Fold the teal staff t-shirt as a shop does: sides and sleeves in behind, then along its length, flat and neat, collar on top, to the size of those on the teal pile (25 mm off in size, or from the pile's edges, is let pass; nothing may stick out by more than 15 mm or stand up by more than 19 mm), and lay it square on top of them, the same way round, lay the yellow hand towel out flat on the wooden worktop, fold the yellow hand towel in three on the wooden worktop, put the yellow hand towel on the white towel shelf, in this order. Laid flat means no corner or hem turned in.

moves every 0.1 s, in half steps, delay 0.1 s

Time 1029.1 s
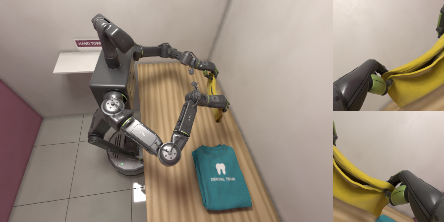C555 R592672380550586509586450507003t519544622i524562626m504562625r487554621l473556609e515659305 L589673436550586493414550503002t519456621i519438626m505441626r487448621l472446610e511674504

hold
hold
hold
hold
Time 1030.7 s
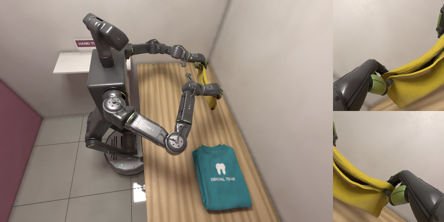C555 R585672408547586518583449522003t520544622i524562626m504561625r487554621l473556609e525658322 L572673463551586502415550487002t518456621i519438626m505440626r487448621l472446610e480674516

B480501561
Lm500516493 B479500566
B477500569
B475500572
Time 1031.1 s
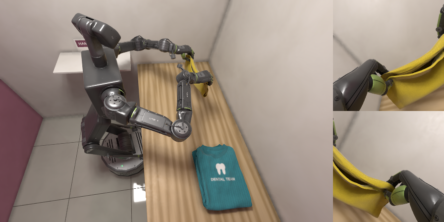C555 R571672439542586528577450540003t520544622i524562626m504561625r487554621l473556609e530659340 L546674490549586513419550469002t518456621i519438626m503441626r487448621l472446610e448674522

Lt503467481 B475501575
Ll501501500 B474501578
Lt503467480r500501500 B473500581
Li501529487 B472500582
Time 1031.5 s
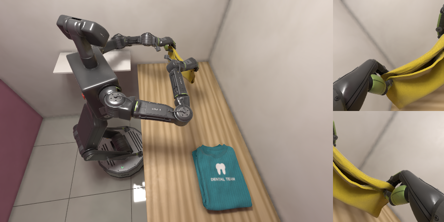C555 R551672465536586536567449555003t521544622i524562626m504561625r487554621l473556609e532659362 L517673509545586523427550453002t518456621i519437626m503441627r487448621l472447610e409674519

B472500583
B472500584
B472500585
Rm500488495 B472500584
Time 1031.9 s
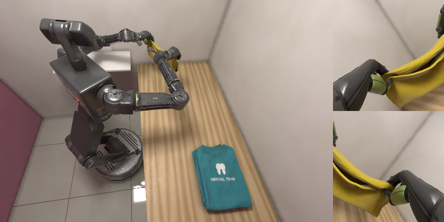C555 R520672490525586544551449570002t521544622i524562626m504560625r487554621l473556609e527659386 L475673525538586534442550436002t517456621i519438626m503440627r487448622l473447610e368674507

B472500583
B473500581
Lt504467480 B474500580
Rl500499500 Lm502517492 B474500578
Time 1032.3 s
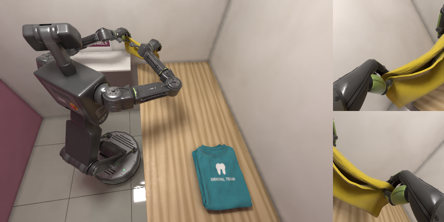C555 R479672508512586549529449581002t522544622i524562626m503559625r487554621l473556609e518659408 L427673529527586543462550422002t517456621i519438626m503440627r487448622l473447610e334674485

B475501575
B476501571
Ri495472488 B477500568
B478500564
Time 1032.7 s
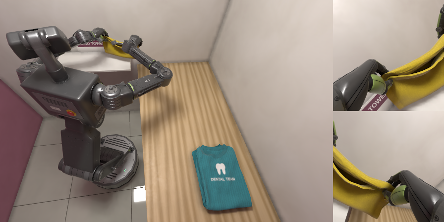C555 R449672513502586551513449585002t522544622i524562626m503558625r487554621l473555609e504659424 L394673523518586547478550417002t517456621i519438626m504440627r487448622l473447610e308674459

B480500560
Rt500535479m501489495r501499500 B482501555
B484501550
B485501544
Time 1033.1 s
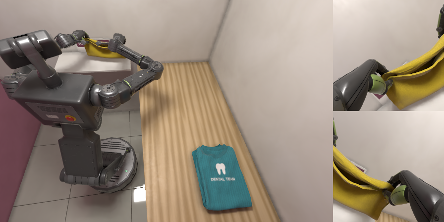C555 R419672513492586550496449586001t522544622i523562627m503558625r488553621l473555609e492659435 L362673511508586550495550414002t517456621i519438626m504440627r487448622l473447610e293674435

Ri497471487r500499500l500499500 B487500538
Rt499535478 B489500533
B491501527
Ri499470487 B493501521
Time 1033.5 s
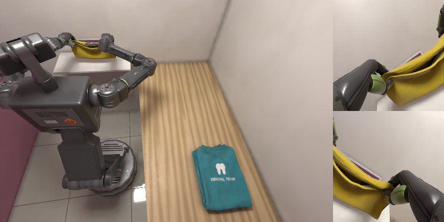C555 R403672510487586549487449585001t521544622i520562627m503557624r488552621l473554609e484659440 L347673503503586551504550414002t517456621i519438626m504440627r487448622l473447610e285674420

B496500514
B498500508
hold
Rm501489495
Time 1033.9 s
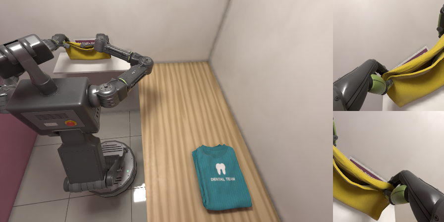C555 R398672509485586549484449585001t522544622i521562627m503557624r488552621l473554609e481659442 L343674501502586551506550414002t517456621i519438626m504440627r487448622l473447610e284674416

hold
Rt500536478
Rm502489495r500499500
hold
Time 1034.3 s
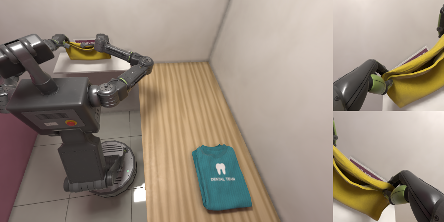C555 R398672509485586549484449585001t522544622i521562627m503557625r488552621l473554609e482659441 L343673501502586551506550414002t517456621i519438626m504440627r487448622l473447610e284674416

hold
hold
hold
hold
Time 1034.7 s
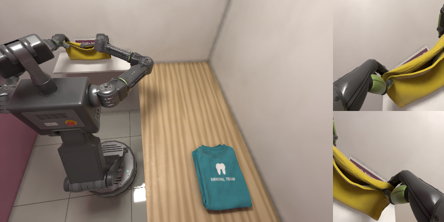C555 R399672509485586549484449585001t522544623i522562627m504558625r488551621l473554609e482659441 L343673501502586551506550414002t517456621i519438626m504440627r487448622l473447610e284674416

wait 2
R498498504 L499498503
R498498511 L498498511
R497498521 L496498522
R496500529 L495500528500498500500
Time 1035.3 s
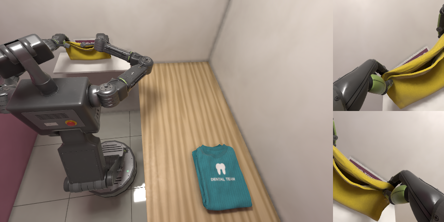C555 R398672512486586549484449585001t522544623i522562627m504558625r488551621l473554609e480659442 L342674503502586551506550414002t517456621i519438626m504440627r487448622l473447610e285674416

R495500535 L495500535
R494502538500498500500 L493502539
R493504539 L493504539500498500500
R493506539 L494504538
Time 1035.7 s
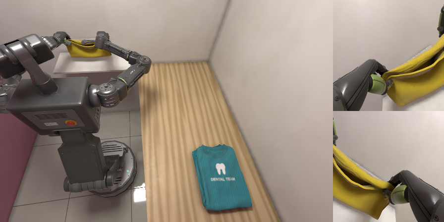C555 R397673520485586548483450585001t522544623i522562627m504558625r488551621l473554609e476659444 L341675511501587550507550414002t517456622i519438626m504440627r487448622l473447610e288674419

R494506538 L493504536
R495506535e478496510 L495506535
R496510534 L494510533500498500500
R496512534 L494514533
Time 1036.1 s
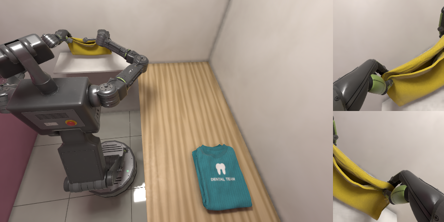C555 R395676529485586548483450585001t522544623i522562627m504558625r488551621l473554609e472659446 L340677521501587550508550414002t517456622i519438626m504440627r487448622l473447610e291673422

R495518532 L495518532
R494522531 L494522531e513500508
R495524525 L495524525
R496520519 L496520519
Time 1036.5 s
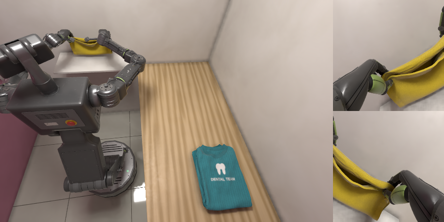C555 R394680536485586548483450585001t522544623i522562627m504558625r488551621l473554609e468661447 L339681527501587550508550413002t517456622i519438626m504440627r487448622l473447610e294674424

R499514513 L497516514
R500512507 L498510508
R501510502 L501508502
R501508497 L502510499
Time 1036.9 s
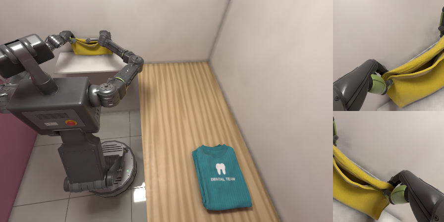C555 R394684539485586548484450585001t522544623i522562627m504558625r488551621l473554609e466663448 L338685530501587550508550414002t517456622i519438626m504440627r487448622l473447610e296675424

R499512496 L501512497
R501516494 L501516494
R502520492 L500520490
R502522489 L500522490
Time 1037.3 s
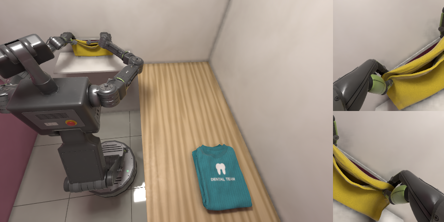C555 R394688539485586548484450585001t522544623i522562627m504558625r488551621l473554609e466665447 L338689530501587550508550414002t517456622i519438626m504440627r487448622l473447610e296677423

R501522487499498498500 L501522487
R503520486 L501522484499500498500
R502522482497500499500e505504497 L502520482497500499500
R503520479496500501500 L503518479496500501500
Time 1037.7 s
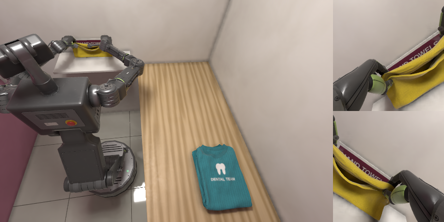C555 R394693537485587548483450585001t522544623i522562627m504558625r488551621l473554609e468668446 L339695527501587549508549413002t517456622i519438626m504440627r487448622l473447610e294680421

R504516478497500499500 L504518478
R505518475496500498500 L503520476497500499500
R503518476496500498500 L501518477497500499500
R501518477496500501500 L503518479497500499500
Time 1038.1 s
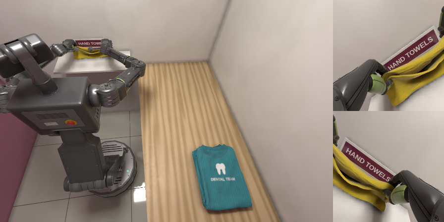C555 R395698532486588545482453586001t522544623i522562627m504558625r488551621l473554609e470669445 L339699523501588547508547412002t517456622i519438626m504440627r487448622l473447610e293683418

R504518478496500501500 L504518478496500501500
R504516478497500499500 L504516478496498501500
R504518478496500498500 L504516478496498498500
R503518476 L503516476496500498500
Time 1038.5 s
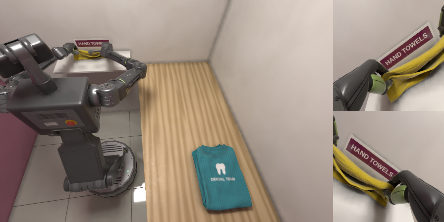C555 R396702527486589543482455588001t522544623i522562627m504557625r488551621l473554609e472672443 L340703518501589545508545411002t517456622i519438626m504440627r487448622l473447610e292685416

R503516476494500499500 L501516477494500499500e491500494
R503516476494500499500 L503518476494500499500
R503516476494500499500 L503516476496500501500
R505516475494500499500 L503516476493500500500
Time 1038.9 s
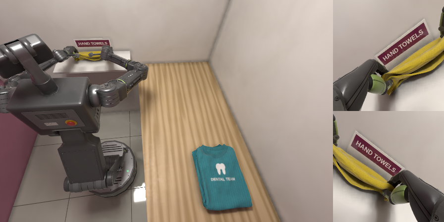C555 R396707522487591539482459589001t522544623i522562627m504557625r488551621l473554609e474673442 L341708513502591541509541409002t517456622i519438626m504440627r487448622l473447610e290687414

R505512475493500500500l500499500 L503512476493500500500
R503512476492500498500 L503512476493500500500
R503510479493500497500 L504512478494500499500
R504508481494500499500e504496499 L504510481494500499500t504466479
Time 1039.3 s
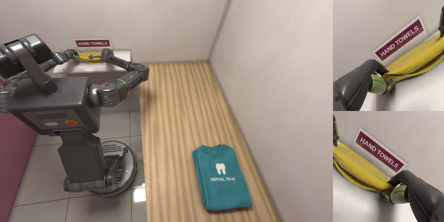C555 R397710517488593535482464591001t522544623i522562627m504557625r488551621l473553609e475674441 L342711508502593537508537407002t517456622i519438626m504440627r487448622l473447610e289688413

R503506483e504496499 L501506484
R502504489497500499500 L500504490497500499500
L500502493
Lr501502500
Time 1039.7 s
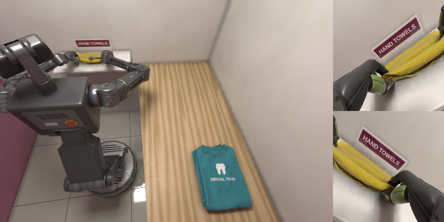C555 R397711515488594533482465592001t522543623i522562627m504557625r488551621l473553609e476673441 L342712506502594535508535407003t517457622i519438626m504440627r487448622l473447610e288688412

R501500497
hold
hold
R501500494 L499496496
R502498492 L502494492
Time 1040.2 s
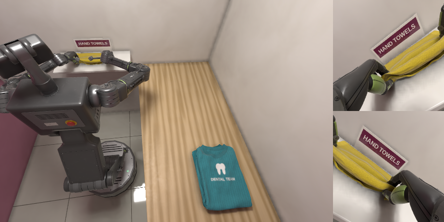C555 R398711514488594533482466592001t522543623i522562627m504557625r488551621l473553609e477673441 L342712505502594535508534406003t517457622i519438626m504440627r488448623l473447610e288688412

R502496492 L502494492501498502500
R502494489502500499500 L502494492
R502494489 L503492491
R502494492503500501500 L500492490502500499500t504466480
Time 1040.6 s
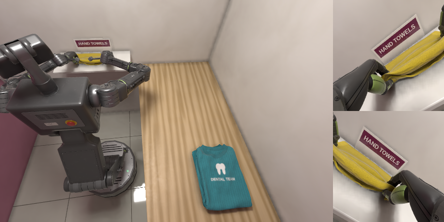C555 R398710513488594533481465592001t522543623i522562627m504557625r488551621l473553609e478674440 L342711504501594535509535407003t517456622i519438626m504440627r488448623l473447610e288688412

R502494492t498527485i498477490m500492496r500502500l499503500 L502494492t502475487i501523491m500513493r500499499l499498500
R502496492t495506497i499490496m500499499r500507500l500506500 L500496493t499495498i501510497m500504497r500493499l499492500
R500496493t493489501i500500498m500505500r500509500l500508500 L502496492t498511502i501500499m500498498r500489500l498489500
R500494493t493488502m500505501r500509500l499509500 L502496492t496513503r500491499l500493500
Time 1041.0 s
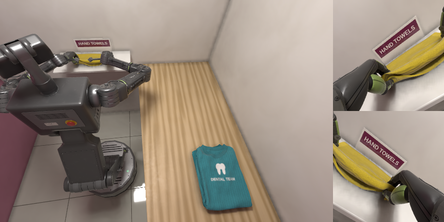C555 R398710512488593534482464591005t521541623i521562626m504559625r488557621l473558609e478674440 L342711503502593536509535407006t518459622i522438627m504439627r487442622l472441610e287688411

R500494493t492484501i500504498m500508500r500509500l499510500 L500496493t496517502i499496498m501495498r500491500l501492500
R503494493t495487500m500507500l500508500 L500496493t497513501m500495499l501494500
R502494492t498491500i500506500r500507500l501507500 L502494492t499508500i500494500m500494500r500494500l501492500
R500496493t501496500i500506501m500505500r500506500l501506500 Li500495501m500495501r500495500l500493500
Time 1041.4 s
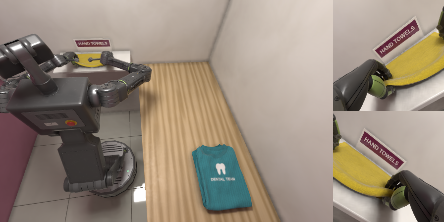C555 R398709510488593534482464591028t513524624i521566624m504568625r488566621l472568609e479674439 L342710502502593536509535407027t514476625i521434625m504433625r487433622l472432610e287688410

R500496493 L500496493t501501500i500496501r500496500
R500496493t501498500i500505500m500504500r500505500l500505500 L500496493t501503500i500495500m500495500r500495500l500495500
R500496493i500503500 L502496492
R502496492t500496500i500505500m500505500r500505500l500505500 L502496492t500504500i500496500m500496500r500495500l500496500
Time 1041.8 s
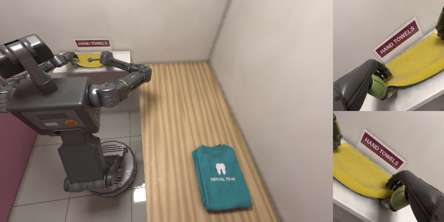C555 R398709509488593534482464591035t515522624i521572625m504572625r488572621l473574609e479674439 L343710500502593536509535407035t515478625i521428625m504428625r487428622l472426610e286688410

R502494492 L502496492t500503500i500497500m500497500l500497500
R502494492t501495500i500505500m500505500r500505500l500505500 L502494492t500505500i500495500m500495500r500495500l500495500
Ri500503500
R501496494t500495500i500504500m500504500r500505500l500505500 L501496494t500505500i500495500m500495500r500496500l500495500
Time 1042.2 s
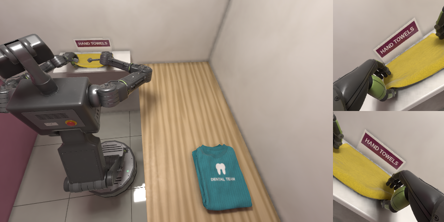C555 R398708508488593534482464591045t515517624i521577625m504577625r488577621l473580609e480674439 L343709499502593536509535407045t515483625i521423625m504423625r487423622l472421610e286688410

R502496492i500503500l500503500 L502496492r500497500
R502496492t500495500i500505500m500505500r500505500l500504500 L502496492t500505500i500495500m500496500r500495500l500495500
R500496493 L500496493m500497500
R500496493t500495500i500505500m500505500r500504500l500504500 L500496493t500505500i500495500m500495500r500495500l500496500
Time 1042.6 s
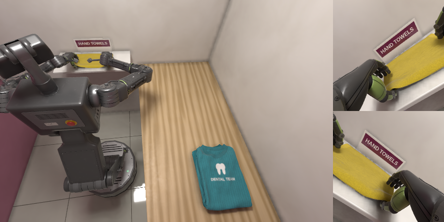C555 R399708507488593534482464591055t515512624i521582625m504582625r488582621l473584609e480674439 L343709498502593536509535407054t515488625i521418625m504419625r487418622l472415610e286689409

R502496492r500503500l500503500 L502496492
R502496492t500495500i500504500m500505500r500505500l500504500 L502496492t500505500i500495500m500495500r500495500l500496499
R500496493i500503500m500503500l500502500 L500496493i500497500
R500494493l500502500 L500494493
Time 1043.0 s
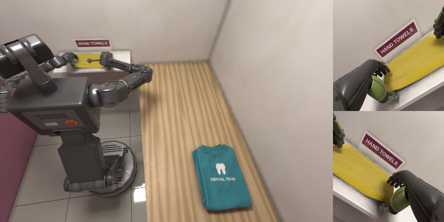C555 R399707506488593534482464591064t515507624i521586625m504587625r488587621l472589609e481674438 L343709497502593536509535407064t514493625i521413625m504413625r487413622l472411609e285689409

R502492492 L502492492
R502490492 L502490492
R502488489 L502488489
R501484484 L501486484
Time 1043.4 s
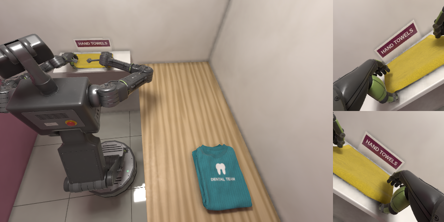C555 R399706504488593534482464591066t515507624i521587625m504587625r488588621l473588609e482673438 L343707495502593536509535407066t514494625i521413625m504413625r487412622l472410609e285688409

R502480482 L502480482e494488502
R503478483 L502476482
R501476484 L501476484
R501476484e502484503 L503476486
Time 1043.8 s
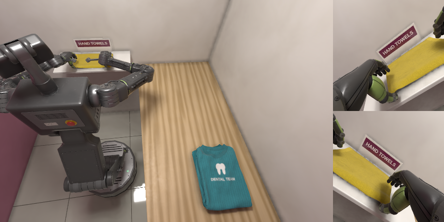C555 R399702501488593534482464591066t515507624i521587625m504587625r488588621l473588609e483671438 L344703492502593536509536407066t514494625i521413625m504413625r487412622l472410609e283686409

R503474486 L503474486
R504474488 L503472486
R501472487 L501472487
R502472489 L502474489
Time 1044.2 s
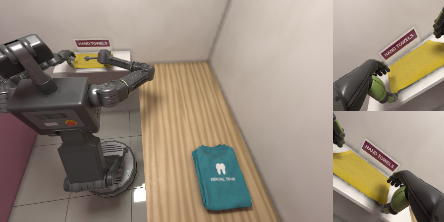C555 R400696498488593534482464591066t515507624i521587625m504587625r488588621l473588609e484668438 L344697489502593536509536407066t514494625i521413625m504413625r487412622l472410609e283684409

R500476490 L500476490
R500478493 L502478492
R501482494 L501482494
R501486494 L501488497
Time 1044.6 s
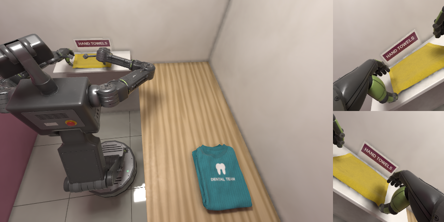C555 R400692497488593534482464591066t515507624i521587625m504587625r488588621l473588609e484666438 L344693488502593536509535407066t514494625i521413625m504413625r487412622l472410609e283683410

R501492497 L501492497
hold
hold
hold
B496500500
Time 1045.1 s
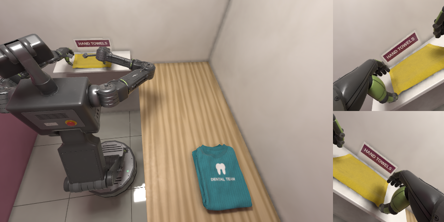C555 R400691497488593534482464591066t515507624i521587625m504587625r488588621l473588609e484666438 L344692488502593536509535407066t514494625i521413625m504413625r487412622l472410609e283682411

B485500500
B469500500
B455500500
B447500500
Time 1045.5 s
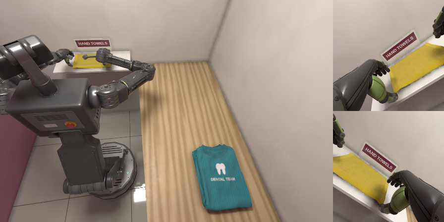C555 R401692489488593534481465592066t515507624i521587625m504587625r488588621l473588609e486666426 L345693481502594535509535407066t514494625i521413625m504413625r487412622l472410609e284682399

B446500500
B451500500
B462500500
B477500500
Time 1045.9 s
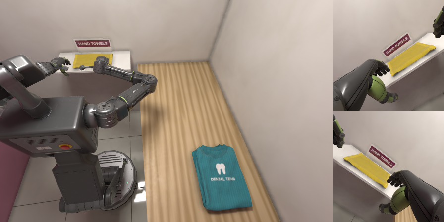C555 R404690464488593535482463591066t515507624i521587625m504587625r488588621l473588609e488666405 L348691455502593536509536407066t514494625i521413625m504413625r487412622l472410609e287682378

hold
hold
hold
hold
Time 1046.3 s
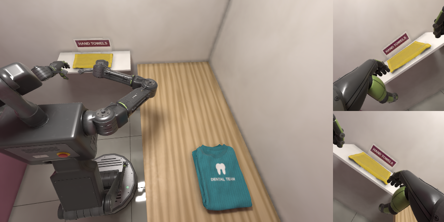C555 R404692463488593534482464592066t515507624i521587625m504587625r488588621l473588609e489666404 L349693454502594535509535407066t514494625i521413625m504413625r487412622l472410609e288682376

hold
hold
R501496494500500500500
hold
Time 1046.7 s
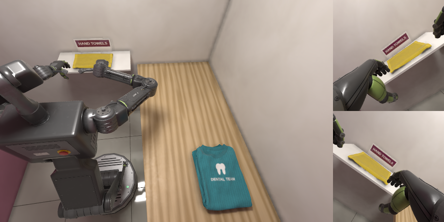C555 R405691462488593534482464591066t515507624i521587625m504587625r488588621l473588609e489666404 L349692453502593536509536407066t514494625i521413625m504413625r487412622l472410609e287682376

R498500501
hold
R501498497
hold
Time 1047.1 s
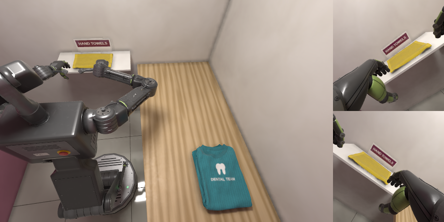C555 R404691462488593534482464592066t515507624i521587625m504587625r488588621l473588609e489666404 L349692454502593536509535407066t514494625i521413625m504413625r487412622l472410609e287682376

hold
hold
hold
hold
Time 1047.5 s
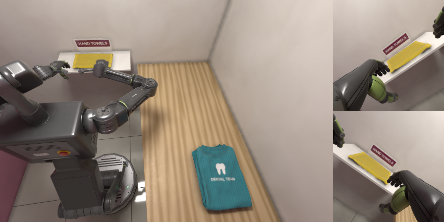C555 R405691462488593534482464592066t515507624i521587625m504587625r488588621l473588609e489666404 L349692453502593536509535407066t514494625i521413625m504413625r487412622l472410609e287682376

hold
hold
hold
hold
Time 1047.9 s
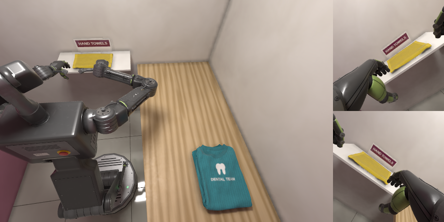C555 R405691462488593534482464592066t515507624i521587625m504587625r488588621l473588609e489666404 L349692453502593536509535407066t514494625i521413625m504413625r487412622l472410609e287682376

hold
